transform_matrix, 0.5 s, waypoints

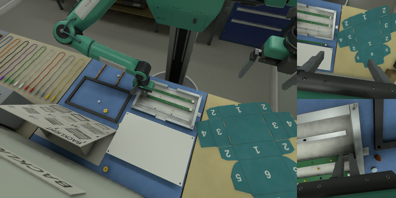R 381 -88 792, 0 -1 -100, 0 -100 1, 13. L 424 333 1186, 0 0 -100, 0 100 0, 110. Base. Camera 793 131 1549, -44 -21 -87, -38 93 -3
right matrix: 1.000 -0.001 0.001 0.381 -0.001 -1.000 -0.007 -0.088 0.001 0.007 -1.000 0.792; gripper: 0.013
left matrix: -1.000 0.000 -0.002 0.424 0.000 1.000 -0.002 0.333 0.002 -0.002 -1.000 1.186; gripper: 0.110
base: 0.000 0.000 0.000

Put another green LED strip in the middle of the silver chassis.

right matrix: 1.000 -0.001 0.002 0.381 -0.001 -1.000 -0.006 -0.088 0.002 0.006 -1.000 0.784; gripper: 0.000
left matrix: -1.000 0.000 -0.001 0.424 0.000 1.000 -0.001 0.332 0.001 -0.001 -1.000 1.186
